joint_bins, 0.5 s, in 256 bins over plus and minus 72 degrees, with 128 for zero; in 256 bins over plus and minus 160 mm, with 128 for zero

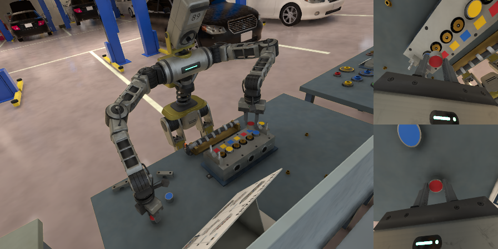R joints 83 54 -113 52 -75 64 -110, 499 -491 29, 0 0 -100, 96 27 0, 35. L joints 99 25 -104 93 -82 80 7, 459 78 174, 0 0 -100, -86 -51 0, 35. Torso joints 456. Base. Camera 994 -536 758, -73 38 -57, 54 83 -14

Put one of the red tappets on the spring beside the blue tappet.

128 128 128 128 128 128 128 1 123 125 125 125 124 123 129 58 128 128 128 128
